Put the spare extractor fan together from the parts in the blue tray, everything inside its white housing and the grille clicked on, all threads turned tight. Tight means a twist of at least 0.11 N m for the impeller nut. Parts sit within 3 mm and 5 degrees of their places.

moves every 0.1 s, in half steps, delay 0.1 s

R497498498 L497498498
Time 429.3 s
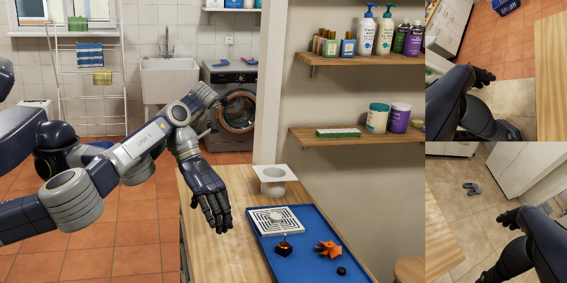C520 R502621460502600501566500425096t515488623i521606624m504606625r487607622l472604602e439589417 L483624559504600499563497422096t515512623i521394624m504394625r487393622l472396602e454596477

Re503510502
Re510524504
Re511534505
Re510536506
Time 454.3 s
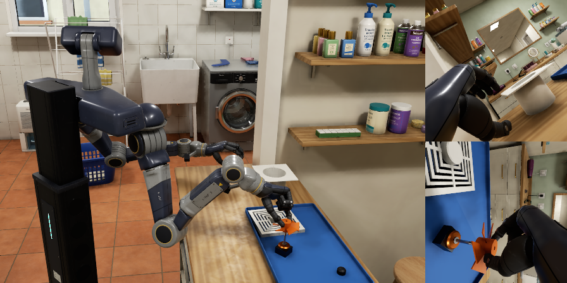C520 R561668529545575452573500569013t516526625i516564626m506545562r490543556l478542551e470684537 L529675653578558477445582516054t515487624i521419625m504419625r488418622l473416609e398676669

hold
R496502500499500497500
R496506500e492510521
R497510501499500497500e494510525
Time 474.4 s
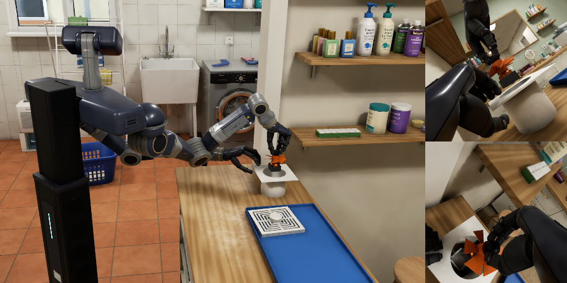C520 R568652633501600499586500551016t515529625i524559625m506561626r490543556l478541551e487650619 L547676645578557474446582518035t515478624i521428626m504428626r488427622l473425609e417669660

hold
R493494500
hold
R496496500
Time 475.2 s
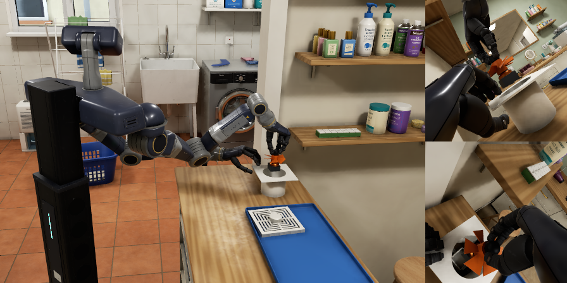C520 R567652633501600499586500551016t515529625i524559625m506561626r490543556l478541551e487650619 L547676645578557474446582518035t515478624i521428626m504428626r488427622l473425609e417669660

hold
R497500498499504497500
R497506498498508496500
R496510500498506496500
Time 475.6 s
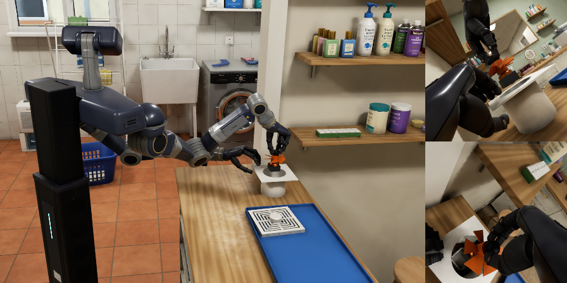C520 R567653633502600499587499549016t515529625i524559625m506561626r490543556l478541551e487651619 L547676645578557474446582518035t515478624i521428626m504428626r488427622l473425609e417669660

R496514500499504497500
R497532498
R498550499
R498552499
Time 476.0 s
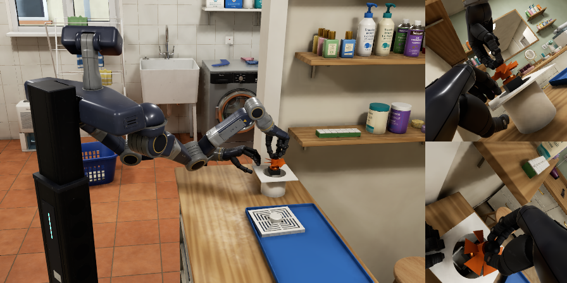C520 R567658633503600497589498546016t515529625i524559625m506561626r490543556l478541551e484655618 L547676645578557474446582518035t515478624i521428626m504428626r488427622l473425609e417669660

R496544500
R496534500
R496526500
R497518501
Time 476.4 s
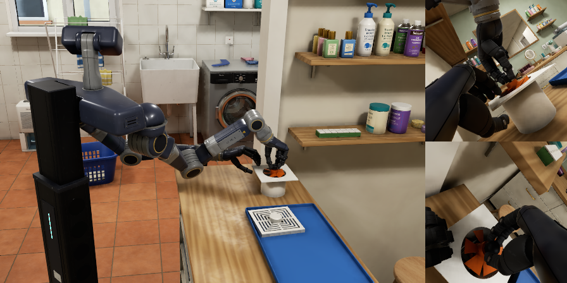C520 R567669633503600497589498546016t515529625i524559625m506561626r490543556l478541551e481661615 L547676645578557474446582518035t515478624i521428626m504428626r488427622l473425609e417669660

R497512501
R496508500
R497506498
hold
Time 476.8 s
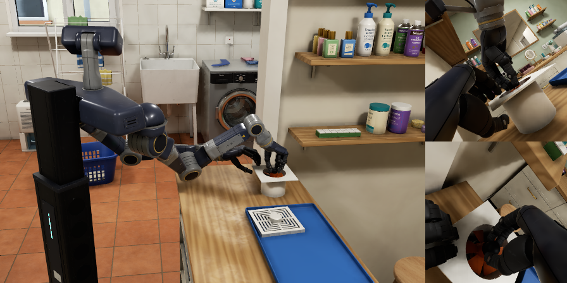C520 R567673633503600498589498546016t515529625i524559625m506561626r490543556l478541551e479663614 L547676645578557474446582518035t515478624i521428626m504428626r488427622l473425609e417669660

hold
hold
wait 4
R498502499 L498496499t500495500i500506499m500506499r500505500l500505500
R498506499 L501496498
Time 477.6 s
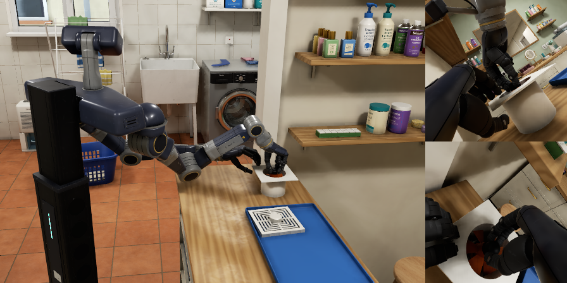C520 R567673633503600498589498546016t515529625i524559625m506561626r490543556l478541551e479664614 L547676645578557474446582518035t515478624i521428626m504428626r488427622l473425609e417669660

R497508501 Li500506500m500506500r500505500l500505500
R497506501 L498498499t500496500i500504500m500505500r500505500l500505500
R496504500e493500503 Lt500497500i500504500m500504500r500505500l500505500
Lt500496500i500505500m500505500r500505500l500505500
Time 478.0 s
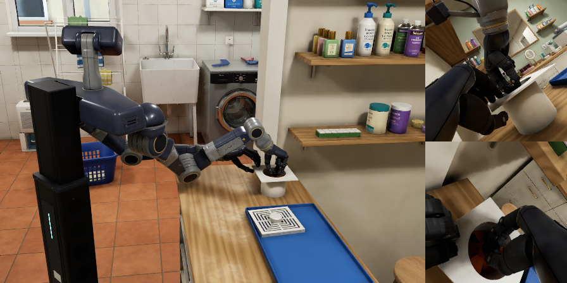C520 R568676633503600498589498546016t515529625i524559625m506561626r490543556l478541551e479665613 L548676644578557474446582518022t515472624i521435625m504436625r488434622l473432609e418668660

R497498501 Lt500496500i500504500m500505500r500505500l500505500
Lt500496500i500504500m500505500r500505500l500505500
Lt500496500i500505500m500505500r500505500l500505500
Lt500496500i500505500m500505500r500505500l500505500
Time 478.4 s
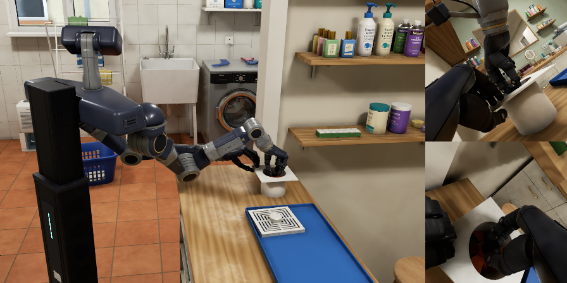C520 R567676633503600498589498546016t515529625i524559625m506561626r490543556l478541551e478665614 L548676644578557474446582518012t515468624i521440625m504441625r488441622l472439609e418668660

L497498501t500496500i500505500m500500499r500505500l500505500
L497500501502500501500t499496500i500504500m500499499r500505500l500505500
R497498501501504498500 L497500501t500496499i500503499m500503499r500505500l500505500
R498498499500520500500 Lt501490496i499507497m500505499
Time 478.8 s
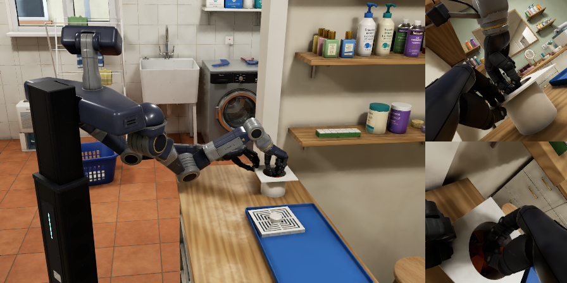C520 R567676633504600498589498546016t515529625i524559625m506561626r490543556l478541551e478665614 L548676645578557474445582518008t515465625i521443626m504442625r488447622l472445609e418668660

R498498499498540499500 Lt502483493i499511495m501507498
R498498499498562499500t500519494m500488494
R498498499500580500500
R498498499500590500500 Lt501484494i500508497m500507497
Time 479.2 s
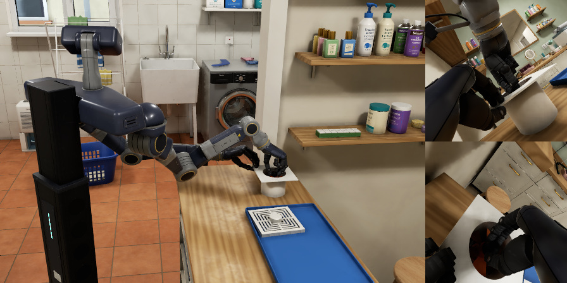C520 R568676633502600496599498510016t515529625i524559625m506561626r490543556l478541551e475664615 L548676645578557475446582518005t516464624i521445625m504443625r488449622l472447609e418668660

R498498499500592500500
R498498499499592502500
R499498497497592501500
R499498497498584499500
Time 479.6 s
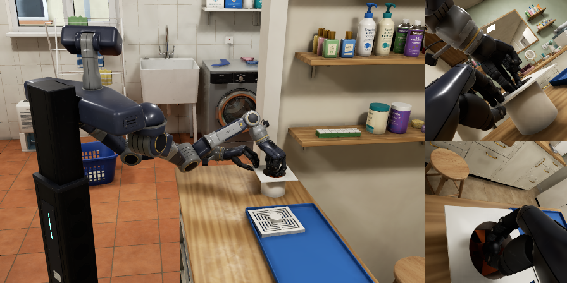C520 R568676633499600495582498443016t514529624i524558625m507561626r490543556l478541551e478657621 L548676645578557475446582518005t516464624i521445625m504443625r488449622l472447609e418668660

R498498496500574500500
R497498498500558500500
R497498498500538500500t503519494
R497498498500520500500
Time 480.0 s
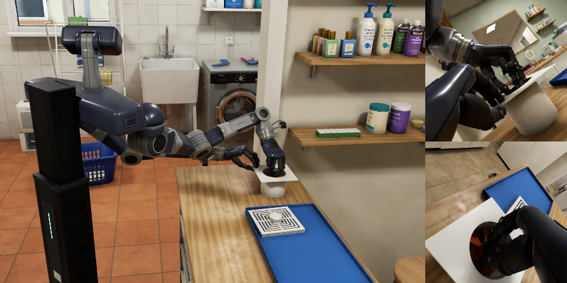C520 R568676632497600495545497411016t514529624i524558625m507561626r490543556l478541551e488644622 L548676645578557474446582518005t516464624i521445625m504443625r488449622l472447609e418668660

hold
hold
R494498498507500497500t501515496i499494498m499491496
R492496497509500494500t500505499i500498500m500497499
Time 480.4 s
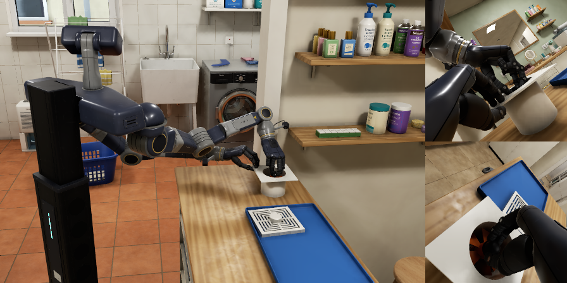C520 R568676632497600496539498408016t515528625i524558625m507561625r490543556l478541551e491641622 L548676645578557474446582518005t516464624i521445625m504443625r488449622l472447609e418668660

R494494498506490494500t500499500i500501500m500501500
R496496500503476499500t500498500i500502500m500502500e477518507
R498496499500458500500t500497500i500503500m500503500
R497498501500438500500t500496500i500504500m500504500
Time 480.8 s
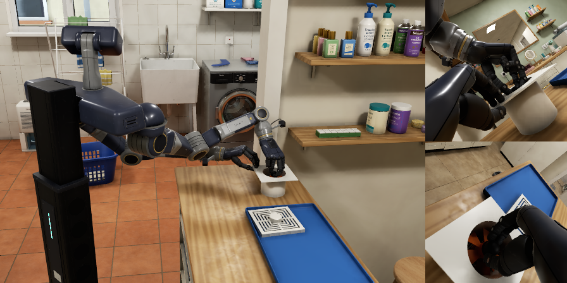C520 R567676632499600500551501414021t516526625i524561625m507563626r490543556l478541551e486645623 L548676645578557474446582518005t516464624i521445625m504443625r488449622l472447609e418668660

R497498501501422498500t500494500i499510500m500508500r500500503l500500503
R498498499501412498500t500497500i499508500r500499504l500499503
R498498499500408500500t500499500r500498507l501498506
R497498501500408500500t500501500r500499504l500499504
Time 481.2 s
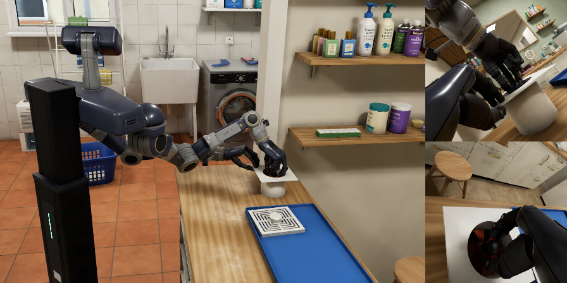C520 R567676632499600501591501459034t515521625i524570625m507570626r490542559l478541554e477657621 L548676645578557474446582518005t516464624i521445625m504443625r488449622l472447609e418668660

R497498501500408500500r500501503l500500503
R498500499500408500500r500500502l500500502
R498500499501406498500r500500502
R498500499501406498500e540492485
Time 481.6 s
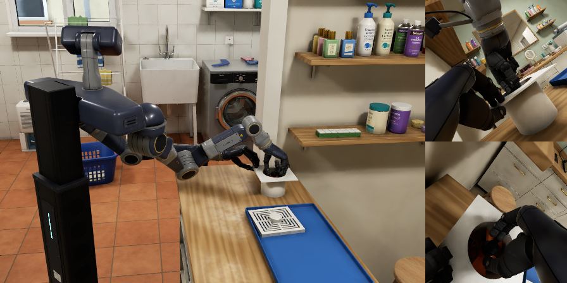C520 R567676633499600500596501529034t515522625i524570625m507571626r490541564l478540558e477663616 L548676645578557474446582518005t516464624i521445625m504443625r488449622l472447609e418668660

R498498499500408500500r500500501l501500501 Lm501508496
R497498501502406501500r500499501
R496500500502406501500
R496498500500408500500r500499501l500499501
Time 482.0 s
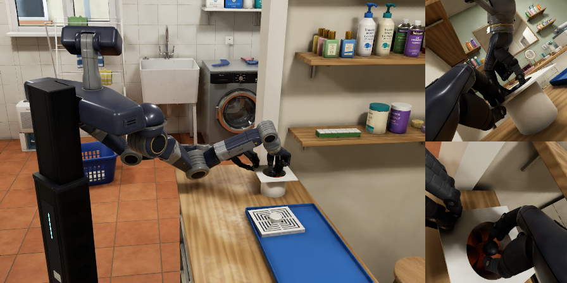C520 R568676633500600500553500585034t515522625i524570625m507571626r490541565l479540559e487660612 L548676645578557475446582518005t516464624i521445625m505443625r488449622l472447609e418668660

R496498500500418500500
R496498500502432501500
R496498500502460501500
hold
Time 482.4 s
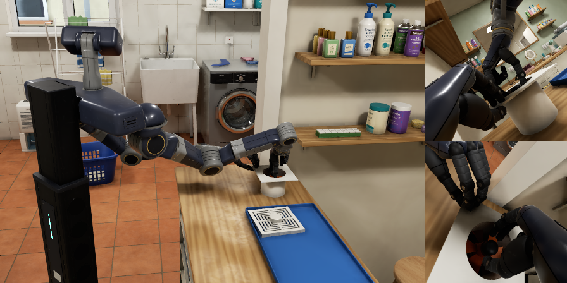C520 R567676633500600500499500600034t515522625i524570625m507571626r490540566l479539560e500653606 L548676645578557475446582518005t516464624i521445625m505443625r488449622l472447609e418668660

hold
R496498500499472502500t500506500i500496500m500495500e520474494
R494500498497446501500t500507500i500495500m500494500
R497498498500448500500i500495500m500494500
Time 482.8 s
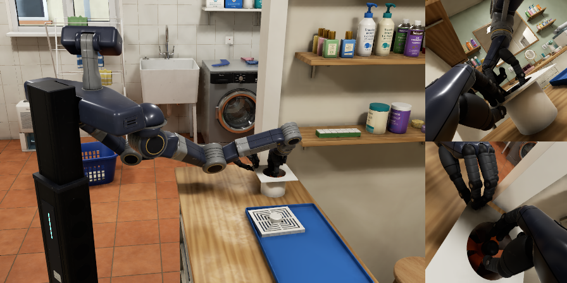C520 R567676633499600500481500598029t516525625i524569625m507569626r490540566l479539560e503650605 L548676645578557475446582518005t516464624i521445625m505443625r488449622l472447609e418668660

R497498498500460500500t499501500i500495500m500494500
R496498500500474500500i500495500m500494499
R497498501500484500500t499499499i500495500m500494499
R497498501500492500500i500495500m500499499
